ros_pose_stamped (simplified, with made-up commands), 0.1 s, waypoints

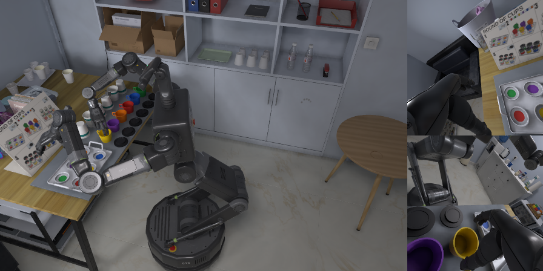R 451 -273 849, 0 0 -100, -42 91 1, 89, tips 15 -5 125, 24 98 125, 6 99 125, -10 40 66, -21 39 60. L 563 112 1052, 0 0 -100, -100 0 0, 96, tips 15 12 123, 21 -106 124, 4 -106 125, -13 -107 122, -28 -104 102. Base. Camera -85 1235 2094, -3 -75 -66, -100 5 -1
right_pose: {position: {x: 0.4514, y: -0.2725, z: 0.8492}, orientation: {x: 0.215, y: -0.977, z: -0.002, w: 0.001}}
right_gripper: {position: 0.0889}
right_thumb: {thumb_x: 0.0150, thumb_y: -0.0050, thumb_z: 0.1246}
right_index: {index_x: 0.0241, index_y: 0.0983, index_z: 0.1254}
right_middle: {middle_x: 0.0060, middle_y: 0.0994, middle_z: 0.1253}
right_ring: {ring_x: -0.0096, ring_y: 0.0401, ring_z: 0.0660}
right_little: {little_x: -0.0210, little_y: 0.0393, little_z: 0.0599}
left_pose: {position: {x: 0.5629, y: 0.1124, z: 1.0521}, orientation: {x: 0.707, y: -0.708, z: -0.001, w: 0.001}}
left_gripper: {position: 0.0960}
left_thumb: {thumb_x: 0.0151, thumb_y: 0.0120, thumb_z: 0.1231}
left_index: {index_x: 0.0211, index_y: -0.1057, index_z: 0.1242}
left_middle: {middle_x: 0.0040, middle_y: -0.1062, middle_z: 0.1253}
left_ring: {ring_x: -0.0125, ring_y: -0.1069, ring_z: 0.1215}
left_little: {little_x: -0.0281, little_y: -0.1044, little_z: 0.1022}
base: {forward: 0.0000, left: 0.0000, turn_left: 0.000}

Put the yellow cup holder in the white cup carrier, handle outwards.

right_pose: {position: {x: 0.4514, y: -0.2714, z: 0.8290}, orientation: {x: 0.209, y: -0.978, z: -0.001, w: 0.003}}
right_gripper: {position: 0.0898}
right_thumb: {thumb_x: 0.0150, thumb_y: -0.0059, thumb_z: 0.1241}
right_index: {index_x: 0.0232, index_y: 0.0985, index_z: 0.1253}
right_middle: {middle_x: 0.0061, middle_y: 0.0996, middle_z: 0.1253}
right_ring: {ring_x: -0.0097, ring_y: 0.0401, ring_z: 0.0659}
right_little: {little_x: -0.0213, little_y: 0.0384, little_z: 0.0608}
left_pose: {position: {x: 0.5626, y: 0.1128, z: 1.0519}, orientation: {x: 0.707, y: -0.707, z: -0.001, w: 0.000}}
base: {forward: -0.0004, left: 0.0002, turn_left: 0.000}
